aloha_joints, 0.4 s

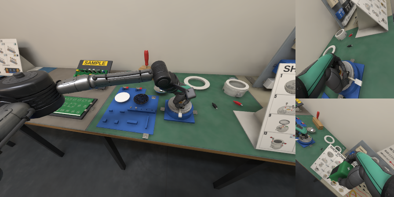R joints 146 82 -74 86 97 -111 -1, 405 -477 1195, 0 2 -100, 98 18 0, 37, tips 15 18 124, 23 70 125, 6 70 126, -10 43 56, -22 42 51. L joints 102 29 -90 99 70 -52 31, 553 -63 853, 2 -7 -100, -69 72 -6, 0, tips 17 -36 107, 19 -54 108, 6 -44 67, -10 -41 59, -22 -40 53. Torso joints 152. Base. Head 11 27. Camera 199 16 1197, 73 16 -66, 18 -98 -5
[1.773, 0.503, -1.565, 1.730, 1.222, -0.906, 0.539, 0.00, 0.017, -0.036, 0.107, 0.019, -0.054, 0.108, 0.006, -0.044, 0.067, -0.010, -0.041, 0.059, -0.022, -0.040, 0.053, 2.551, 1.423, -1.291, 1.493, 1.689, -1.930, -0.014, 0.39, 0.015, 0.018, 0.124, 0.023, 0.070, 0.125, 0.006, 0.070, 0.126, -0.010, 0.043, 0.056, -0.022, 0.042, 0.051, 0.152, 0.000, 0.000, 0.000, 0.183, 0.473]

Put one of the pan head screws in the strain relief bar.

[1.768, 0.505, -1.567, 1.734, 1.215, -0.903, 0.542, 0.01, 0.018, -0.040, 0.105, 0.020, -0.051, 0.107, 0.006, -0.044, 0.067, -0.011, -0.042, 0.059, -0.021, -0.040, 0.053, 2.553, 1.420, -1.290, 1.491, 1.689, -1.933, -0.013, 0.23, 0.015, 0.035, 0.121, 0.023, 0.063, 0.124, 0.005, 0.062, 0.123, -0.010, 0.044, 0.056, -0.021, 0.041, 0.051, 0.152, 0.000, 0.000, 0.000, 0.182, 0.474]
